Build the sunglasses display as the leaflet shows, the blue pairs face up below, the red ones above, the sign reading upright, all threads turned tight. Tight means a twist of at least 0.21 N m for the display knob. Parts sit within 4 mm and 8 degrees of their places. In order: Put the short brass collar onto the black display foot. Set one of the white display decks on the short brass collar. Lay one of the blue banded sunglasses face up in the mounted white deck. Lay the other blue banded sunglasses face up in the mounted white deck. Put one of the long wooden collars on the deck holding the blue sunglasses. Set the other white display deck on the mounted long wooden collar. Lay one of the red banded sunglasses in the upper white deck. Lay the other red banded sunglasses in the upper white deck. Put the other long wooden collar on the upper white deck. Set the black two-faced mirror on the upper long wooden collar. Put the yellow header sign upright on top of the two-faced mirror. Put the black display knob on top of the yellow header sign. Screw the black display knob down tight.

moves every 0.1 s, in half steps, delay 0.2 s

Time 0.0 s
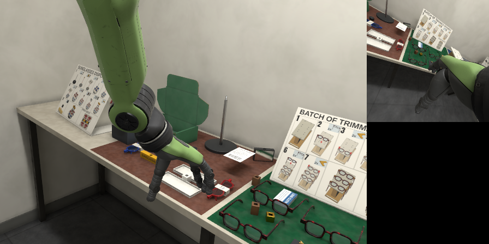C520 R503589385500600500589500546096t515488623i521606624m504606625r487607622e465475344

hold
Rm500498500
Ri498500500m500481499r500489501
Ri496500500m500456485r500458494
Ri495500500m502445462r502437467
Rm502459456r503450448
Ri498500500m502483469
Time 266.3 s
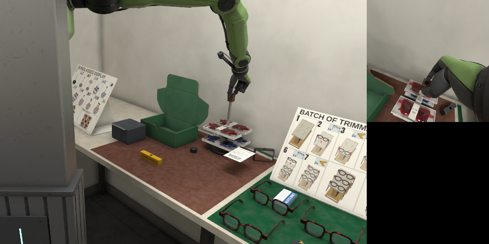C520 R559581564476595521568501574009t515529624i515562625m507545563r490542556e528487488

R500506500
R499504501
R499504501
hold
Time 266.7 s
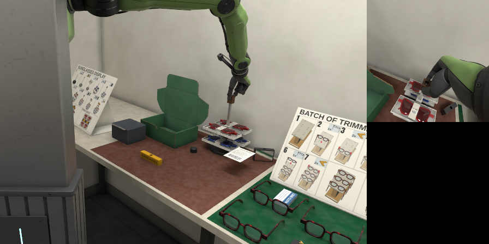C520 R559583564476595521568501574009t515529624i515562625m507545563r490542556e528489488

R500500500
hold
R499500499
hold
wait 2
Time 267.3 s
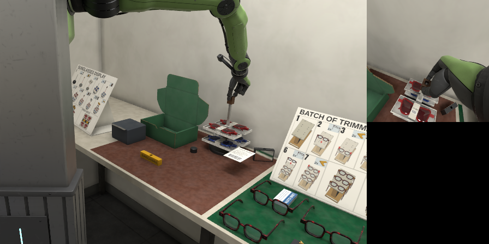C520 R559583564476595521568501574009t515529624i515562625m507545563r490542556e528489488

R500506500
R500518500e500518500
R500534500e499532501
R500548500e500540503
R500558500e499544504
R499554501e499542504
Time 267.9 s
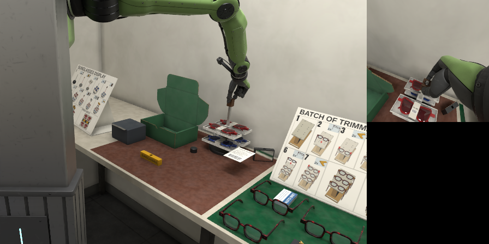C520 R559587564476595521568500574009t515529624i515562625m507545563r490542556e528493488

R500550503e500542503
R501548501e500542500
R501548501e500544500
R500546503e500544500
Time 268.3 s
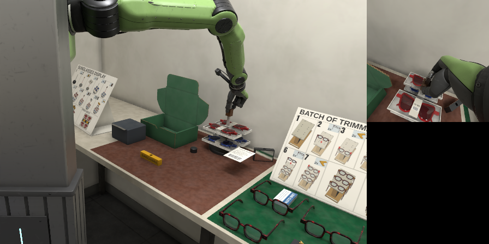C520 R559600564477595521568501573009t515530624i515563625m507545563r490542556e528506489

R500538503e500544497
R500522500e500528497
R500506500
hold
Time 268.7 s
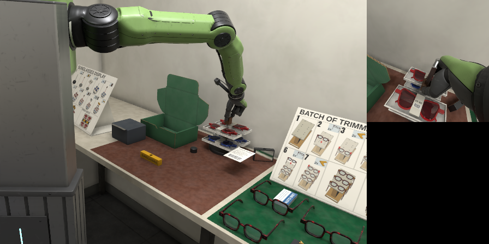C520 R559609564476595521568501574009t515529624i515563625m507545563r490542556e528515488

hold
hold
Rt502515496i503486496m500500499r500501500
Rt501505499i501495499m500500499
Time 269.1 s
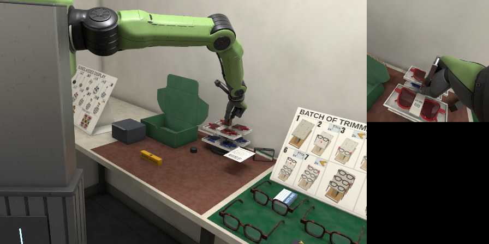C520 R559609564476595521568501574009t515529624i515563625m507545563r490542556e528514488

Rt500499500i500501500m500500501r500499500
Rt500498500i499502500m500500501r500499500
Rt500497500i500503500
Rt500496500i500504500
